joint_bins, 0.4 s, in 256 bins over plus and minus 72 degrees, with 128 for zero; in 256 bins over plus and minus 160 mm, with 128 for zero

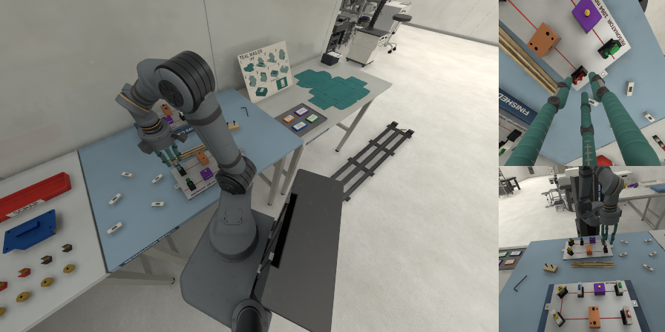R joints 70 -66 12 112 -19 66 -82, 419 -170 96, 0 -1 -100, -87 49 0, 41. Torso joints 700. Base. Camera -33 101 664, 22 -54 -81, -92 -38 0

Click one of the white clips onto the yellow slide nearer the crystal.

109 123 127 121 126 138 144 81 128 128 128 128
